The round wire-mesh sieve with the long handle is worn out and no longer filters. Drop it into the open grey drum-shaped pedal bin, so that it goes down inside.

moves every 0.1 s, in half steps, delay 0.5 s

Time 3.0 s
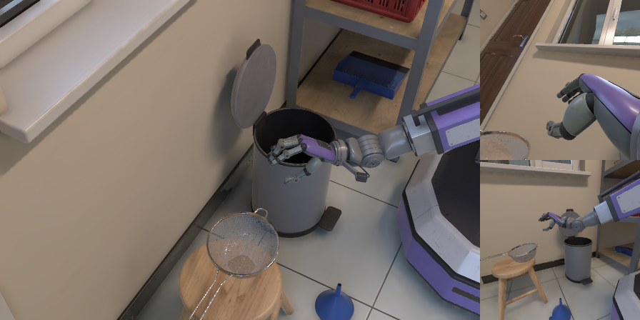C546 R522769497419549467446417508052t515514622i521581623m504581623r488582620l472583606e600758516

R497530458531474483500
R497530458533476482500
R497530460532478480500
R496526466531482483500
R496522474527484484500
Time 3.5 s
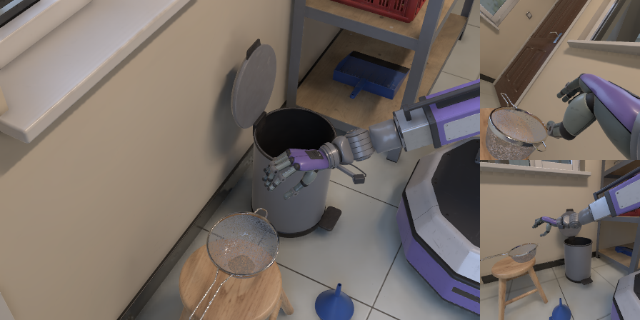C546 R521777488435568465436427476052t515514622i521581623m504581623r488582620l472583606e594755518

R497520478524488486500
R496516484518492490500
R498508492513496495500
hold
R502500500502498500500
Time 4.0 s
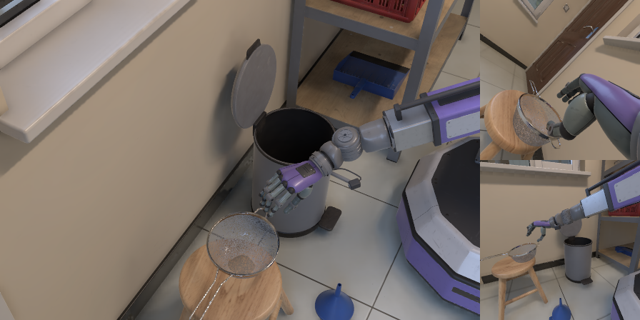C546 R521785480451584475434446448052t515514622i521581623m504581623r488582620l472583606e586750513

hold
hold
R499518504t500501500i500498500m500498500r500498500l500505499
R495538507t500504500i500495500m500495500r500495500l500502500
R494560510m500495500
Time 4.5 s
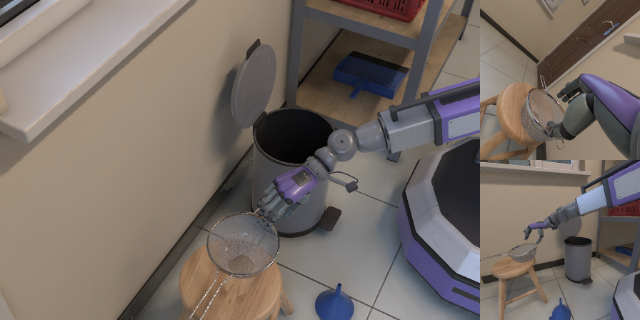C546 R520788477458589483434456439052t515514622i521581623m504581623r488582620l472583606e582748509

R492566508t500503500i500495500m500495500r500495500l500497501
R491568506t500502500i500495500m500495500r500494500l500496501
R490558502i500495500m500495500r500494500l500495501
R494544499t500502500i500495500m500495500r500494500
R496530499t500502500i500495500m500495500r500494500
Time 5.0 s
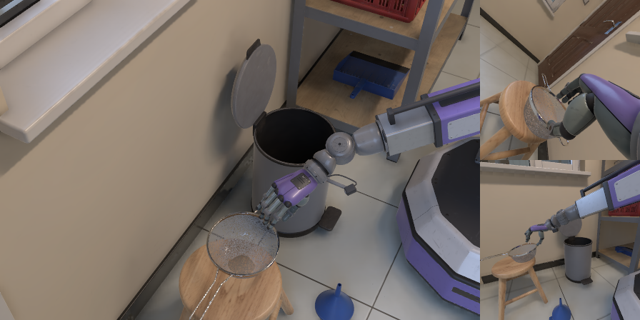C546 R520793478458589482434456439047t515516622i521578623m504578623r488579620l472586605e581751510

R498518500t500504500i500495500m500495500r500494500l500498500
R500510500t500504500i500494500m500495500r500494500l500495501
Rt500505500i500494500m500495500r500494500l500492501
Rt500505500i500494499m500495500r500494500l500491501
R500498500t500505500i500495499m500495500r500494500l500492500
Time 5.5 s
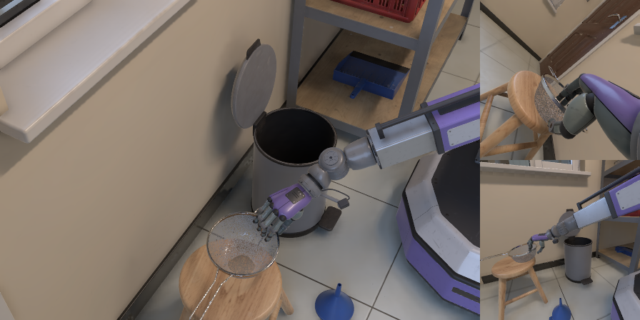C546 R518807479458589482434456439036t515519622i521570623m504570623r488570620l472580607e578763511

Rt500505500m500495500r500494500l500494500
Rt500505500m500495500r500494500l500494500
Rt500505500m500495500r500494499l500495500
Rt500505500m500495500l500495500
Rt500505500m500495500l501496500
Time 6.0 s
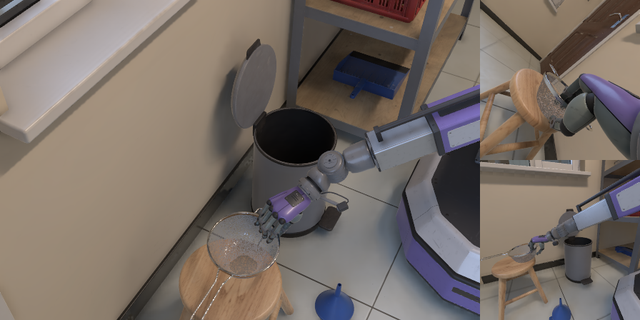C546 R518809479458589482434456439021t515525622i521561622m504562623r488560620l472571608e578766510

Rt500506500i500504501l501496500
Rt500505500l500495500
Rt500505500l500495499
hold
Rt502516493i500491498m500495497l500501500
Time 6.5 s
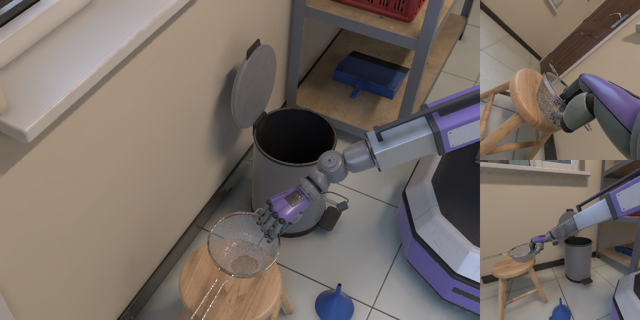C546 R518808479458589482434456439009t515533622i521559622m504554623r488552619l472562608e578765511

R500494500t504529484i499482495m501490495
R500486502t506537475i499477492m501487493
R501470506t505533478i499483494r501495498l501500500
R503456512t503530483i499489496m500485493r501493497l500501500
R504444516t503531481i498488495
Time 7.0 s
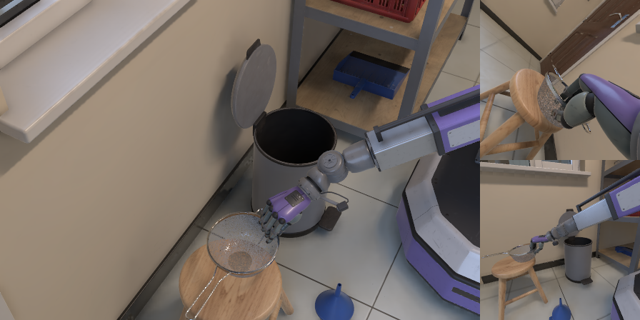C546 R518808479458589482434456439003t516539622i521563623m504552623r488551619l472556607e578765511

R504440518t502530482r501495498
R506448517t503533479i500484494m501486492r501498499
R505460515t504537475i500482493m501485491r500498499
R503474512t504539472i499479492m502483490r500497499
hold
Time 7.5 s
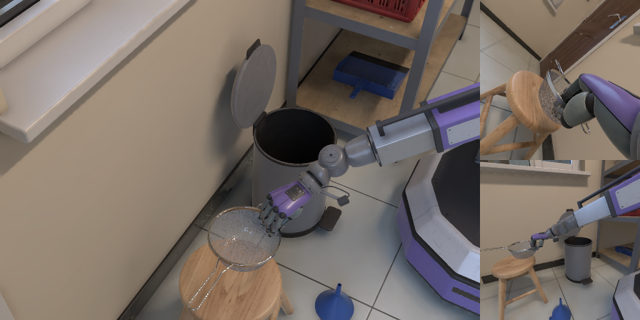C546 R518803480458589482434457439000t517542621i521557621m505550623r488550618l473558607e578762511

Ri501478491
Ri498480492m502485491
Rt501539472r501496498
R500496502
R504492516502498502500i501479491m502485490
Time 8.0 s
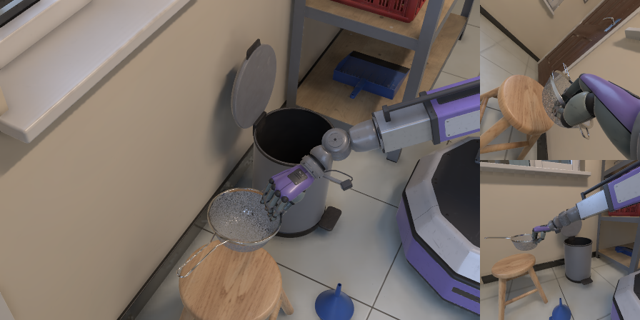C546 R519794484458589482434457439000t519543621i521557622m503549623r488547618l472559607e580753515

R508486535507496503500
R516480560512494506500t499537473
R520474578516492507500i498480492
R522468596520490506500
R524464607524488505500
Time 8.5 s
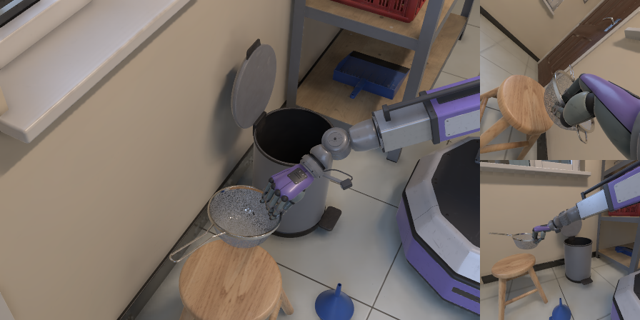C546 R519793484458589482434457439000t520544621i518557621m504548623r489545617l472559607e580752515

R529462617526488504500t497537473i498479491r501496498
R530460616526488504500
R532460616526490504500
R534458613526490504500t496538473i497481492
R534458613524490505500
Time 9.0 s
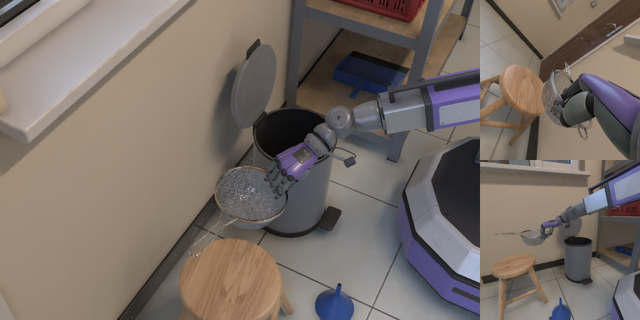C546 R522788501456589490439462430000t520544621i521557622m504548622r488547618l472559607e583747525

R536456613524490505500t495537474r500495497
R536456613525492502500
R538456612525492502500t495537474i499479491m502484490
R540456612525492502500
R540458612526490504500
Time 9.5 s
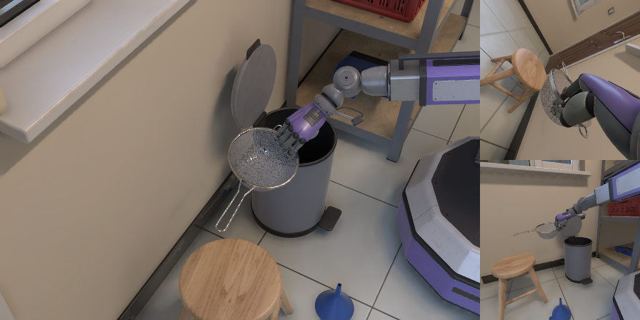C546 R530779528453588504448476418000t520544621i522557622m504548623r489548618l472559607e589737544

R540456612526490504500t494536474
R539458610525490502500
R542458612527490502500
R542460612529490502500
R544462613531488503500
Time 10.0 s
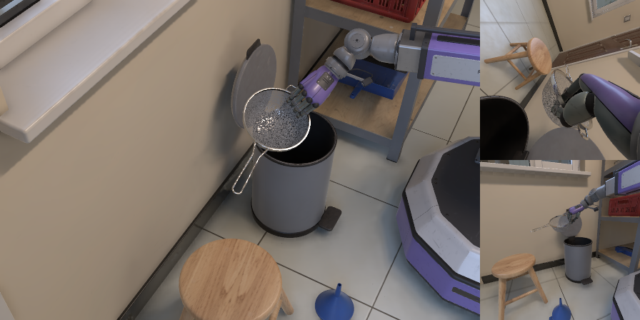C546 R538769555449584517455491411000t519544621i519557621m504548623r488547617l472559607e596726562

R542466612533486503500r501495497
R538478604535484502500
R532492595537482500500
R523514573537478500500
R511536549536476498500
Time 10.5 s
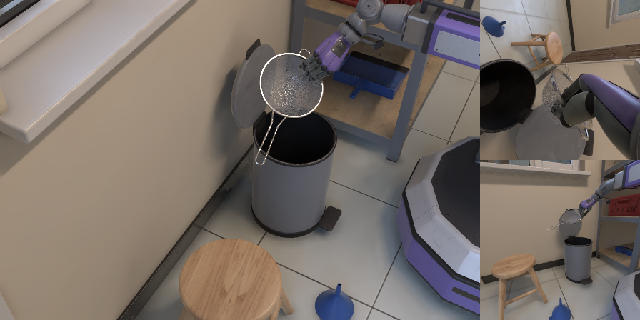C546 R548760582445578530463509408000t519544621i519557621m504548623r488547617l472559607e603716579

R496564519536474498500
R483584498534474496500
R473600480530474495500
R468608468525474492500
R466612460519476492500
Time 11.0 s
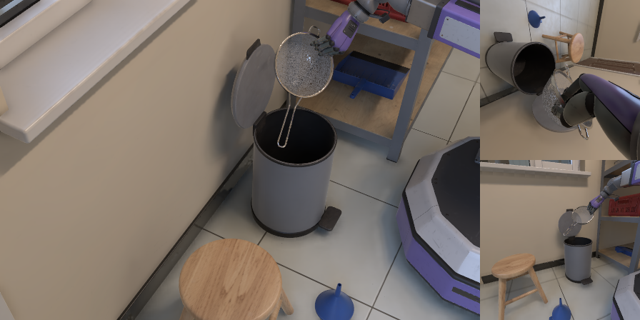C546 R555758604438567541477535409000t519544621i519557621m504548623r488546617l472559607e609712592

R466612459517478492500
R466614460513478493500
R467612462512478491500r501494497
R469608470508480492500
R471602474508482492500
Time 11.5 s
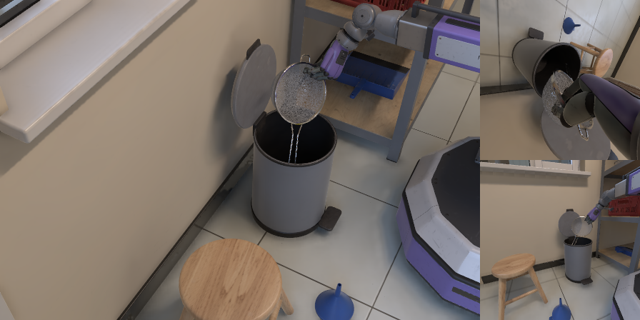C546 R549780602432559543498558418000t519544621i519557621m504548623r488547617l472559607e603727588

R475594481506484492500m502483489r502493496
R480584486504486491500
R486572491503490493500
R488558492503492493500
R493542495501494496500
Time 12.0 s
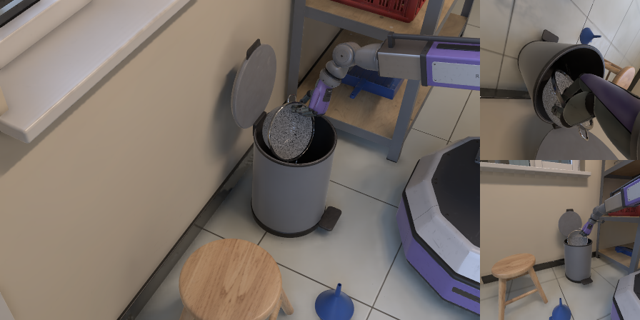C546 R541806594428559538515566426000t519544621i519557621m504548623r487546616l472559607e592748582

R495530497501496496500
R498514498500498498500
hold
R500498500
hold
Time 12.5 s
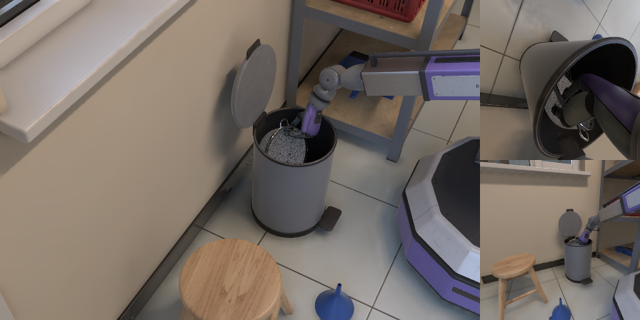C546 R537825591428561533526568431000t519544621i519557621m504548622r487546616l472559607e585763580

hold
Rr503492496l501500500
hold
R502496500
hold
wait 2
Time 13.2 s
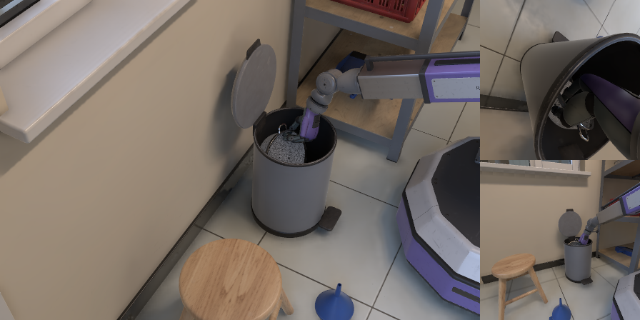C546 R536828591429562532528567431000t519544621i519557621m504548622r487546616l472559607e583767581

R500498498t499529482i501484494m502487492r501495497
Rt497511496i501495499m501496498r500498499
Rt499500500i499500500m500501500r500501500
R500498500t499500500i499500500l500501500
Rt499500499i499501499m500500499r500500499l500502500
Rt499500499i500501500m500500499r500499499l500502500
Rt498498499i500505500m500502499r500501499l500504500
Rt497492500i500512501m500509500r500508500l500507500
